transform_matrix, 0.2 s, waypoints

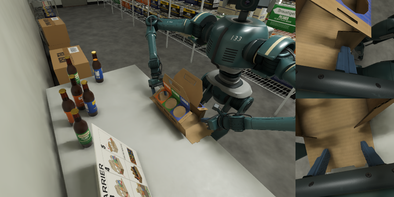R 353 -168 817, 0 42 -91, 100 0 0, 70. L 278 138 832, 1 -76 -64, -100 0 -1, 0. Base. Camera 855 501 1507, -39 -65 -65, -86 51 1
right matrix: -0.001 1.000 -0.002 0.353 0.905 0.002 0.425 -0.168 0.425 -0.001 -0.905 0.817; gripper: 0.070
left matrix: -0.005 -1.000 0.006 0.278 -0.644 -0.001 -0.765 0.138 0.765 -0.008 -0.644 0.832; gripper: 0.000
base: 0.000 0.000 0.000

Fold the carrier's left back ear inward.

right matrix: 0.001 1.000 -0.007 0.353 0.906 0.002 0.424 -0.168 0.424 -0.007 -0.906 0.811; gripper: 0.071
left matrix: -0.005 -1.000 0.007 0.282 -0.644 -0.002 -0.765 0.117 0.765 -0.008 -0.644 0.832
